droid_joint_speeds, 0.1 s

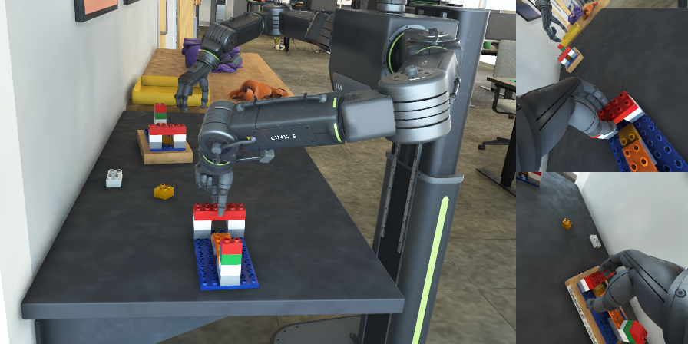R joints 114 80 -121 127 73 -47 25, 450 -265 147, 0 -1 -100, 88 47 0, 52, tips 12 7 104, 20 71 105, 5 71 105, -8 33 56, -18 33 50. L joints 82 57 -98 94 121 -60 -73, 481 209 71, 0 0 -100, 10 99 0, 30, tips 13 -16 105, 20 -59 105, 6 -59 105, -8 -36 47, -19 -35 42. Torso joints 711. Base. Camera 686 1063 465, -29 -89 -35, -96 28 7

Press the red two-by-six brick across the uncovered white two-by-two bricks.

[0.00, -0.01, 0.00, -0.01, 0.00, 0.01, 0.00, 0.35, 0.000, 0.000, 0.000, 0.000, 0.000, 0.000, 0.000, 0.000, 0.000, 0.000, 0.000, 0.000, 0.000, 0.000, 0.000, 0.04, -0.05, 0.07, -0.14, 0.05, -0.14, -0.03, 0.67, -0.006, -0.080, -0.015, -0.005, 0.030, -0.005, -0.005, 0.022, 0.001, 0.000, 0.010, 0.040, 0.004, 0.010, 0.035, 0.000, 0.000, 0.000, 0.00]
